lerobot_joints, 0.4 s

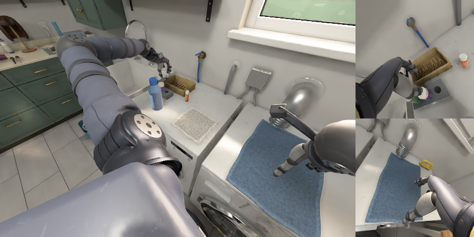R joints 104 12 -90 116 -112 95 -77, 439 48 197, 0 0 -100, 100 0 0, 96, tips 15 -12 123, 24 105 124, 6 106 125, -10 40 66, -22 39 60. L joints 43 110 -64 74 124 -34 -21, 368 770 155, 10 5 -99, -91 -40 -11, 47, tips 15 -16 124, 24 -77 126, 6 -78 126, -10 -40 62, -22 -39 56. Torso joints 676. Base. Head 62 47. Camera 87 70 538, 32 60 -73, 88 -47 0
{"right_j1.pos": 104.0, "right_j2.pos": 11.7, "right_j3.pos": -90.1, "right_j4.pos": 115.6, "right_j5.pos": -112.4, "right_j6.pos": 95.3, "right_j7.pos": -77.1, "right_grip.pos": 100, "right_thumb_x.pos": 15.1, "right_thumb_y.pos": -12.3, "right_thumb_z.pos": 123.0, "right_index_x.pos": 23.7, "right_index_y.pos": 105.4, "right_index_z.pos": 124.3, "right_middle_x.pos": 5.9, "right_middle_y.pos": 106.3, "right_middle_z.pos": 125.3, "right_ring_x.pos": -9.8, "right_ring_y.pos": 39.8, "right_ring_z.pos": 65.9, "right_little_x.pos": -21.6, "right_little_y.pos": 38.8, "right_little_z.pos": 60.0, "left_j1.pos": 42.5, "left_j2.pos": 110.2, "left_j3.pos": -63.9, "left_j4.pos": 73.6, "left_j5.pos": 124.1, "left_j6.pos": -33.9, "left_j7.pos": -20.6, "left_grip.pos": 48, "left_thumb_x.pos": 14.6, "left_thumb_y.pos": -16.0, "left_thumb_z.pos": 124.4, "left_index_x.pos": 23.6, "left_index_y.pos": -77.1, "left_index_z.pos": 125.6, "left_middle_x.pos": 5.8, "left_middle_y.pos": -78.0, "left_middle_z.pos": 125.8, "left_ring_x.pos": -9.9, "left_ring_y.pos": -40.5, "left_ring_z.pos": 62.1, "left_little_x.pos": -21.6, "left_little_y.pos": -39.1, "left_little_z.pos": 56.4, "t1.pos": 676.5, "forward.pos": 0.0, "left.pos": 0.0, "turn_left.pos": 0.0, "pan.pos": 62.0, "tilt.pos": 47.0}

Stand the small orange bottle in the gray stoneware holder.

{"right_j1.pos": 104.0, "right_j2.pos": 11.7, "right_j3.pos": -90.1, "right_j4.pos": 115.6, "right_j5.pos": -112.4, "right_j6.pos": 95.3, "right_j7.pos": -77.1, "right_grip.pos": 100, "right_thumb_x.pos": 14.9, "right_thumb_y.pos": -12.0, "right_thumb_z.pos": 123.1, "right_index_x.pos": 23.1, "right_index_y.pos": 105.6, "right_index_z.pos": 124.3, "right_middle_x.pos": 5.9, "right_middle_y.pos": 106.3, "right_middle_z.pos": 125.3, "right_ring_x.pos": -9.9, "right_ring_y.pos": 39.9, "right_ring_z.pos": 65.9, "right_little_x.pos": -21.3, "right_little_y.pos": 38.4, "right_little_z.pos": 60.6, "left_j1.pos": 34.6, "left_j2.pos": 107.4, "left_j3.pos": -53.3, "left_j4.pos": 82.5, "left_j5.pos": 112.9, "left_j6.pos": -35.6, "left_j7.pos": -9.7, "left_grip.pos": 49, "left_thumb_x.pos": 14.7, "left_thumb_y.pos": -16.2, "left_thumb_z.pos": 124.4, "left_index_x.pos": 23.6, "left_index_y.pos": -77.0, "left_index_z.pos": 125.5, "left_middle_x.pos": 5.8, "left_middle_y.pos": -78.4, "left_middle_z.pos": 125.8, "left_ring_x.pos": -9.9, "left_ring_y.pos": -40.3, "left_ring_z.pos": 65.8, "left_little_x.pos": -21.2, "left_little_y.pos": -39.2, "left_little_z.pos": 59.3, "t1.pos": 676.4, "forward.pos": 0.0, "left.pos": 0.0, "turn_left.pos": 0.0, "pan.pos": 61.8, "tilt.pos": 47.0}
